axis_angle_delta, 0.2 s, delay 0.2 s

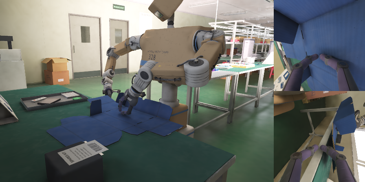R 273 -269 793, 43 80 -42, 18 38 91, 4, tips 0 -11 146, 0 9 147. L 358 -33 821, 5 -62 -78, 2 78 -62, 3, tips 0 9 145, 0 -10 147. Base. Camera 950 749 1159, -65 -73 -23, -75 67 1

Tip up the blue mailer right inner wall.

right position: 1.4 1.7 8.2; rotation: -0.03 -0.09 1.00 10.5; gripper: 0.5; thumb: 0.0 0.1 0.0; index: 0.0 0.1 0.0
left position: -0.2 0.1 -0.7; rotation: 0.89 0.45 -0.10 0.6; gripper: 2.0; thumb: 0.0 1.9 0.5; index: 0.0 0.0 0.0
base: 0.0 0.0 0.0
